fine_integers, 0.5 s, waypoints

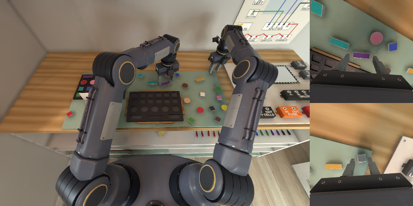R 651 -365 46, 0 0 -100, 34 -94 0, 38. L 569 -72 46, 0 0 -100, 36 -93 0, 68. Base. Head -1 56. Camera 45 -2 610, 55 -1 -84, -1 -100 0
65079,-36467,4617,30932,5374,23,3796,56891,-7247,4634,30880,5745,-33,6837,0,0,0,-136,9855

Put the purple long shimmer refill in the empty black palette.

65084,-36500,4619,30936,5369,23,3796,56901,-7185,2754,30883,5743,-39,6837,8,4,0,-130,9850
